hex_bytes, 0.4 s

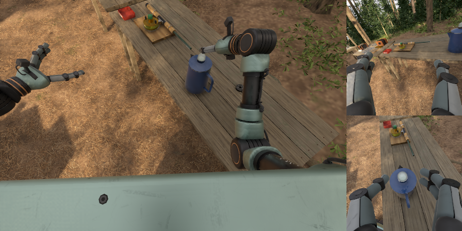R 157 424 538, -30 62 72, 93 0 38, 66, tips 0 -42 145, 12 41 147, -12 41 147. L -408 412 444, 45 18 88, 81 35 -48, 126, tips 0 75 145, 12 -74 147, -12 -74 147. Base. Camera 714, 0 88 47, 100 0 0

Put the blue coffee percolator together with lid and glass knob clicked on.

6DA9003F78008008007208008008008008008008008008008038027FC800800800000800800800800800800800800800800800800
